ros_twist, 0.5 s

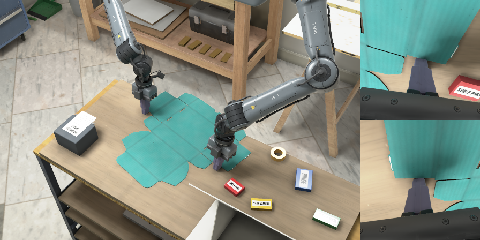R 366 -208 33, 18 7 -98, 0 100 7, 0. L 444 194 33, 18 -9 -98, 10 99 -7, 0. Base. Camera 1332 778 1380, -53 -45 -72, -59 80 -6

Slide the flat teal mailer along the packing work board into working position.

right_twist: {linear: {x: -0.001, y: 0.000, z: 0.001}, angular: {x: 0.00, y: 0.01, z: 0.00}}
right_gripper: {position: 0.000}
left_twist: {linear: {x: -0.133, y: 0.010, z: 0.001}, angular: {x: 0.00, y: 0.01, z: 0.17}}
left_gripper: {position: 0.000}
cmd_vel: {linear: {x: 0.000, y: 0.000}, angular: {z: 0.000}}
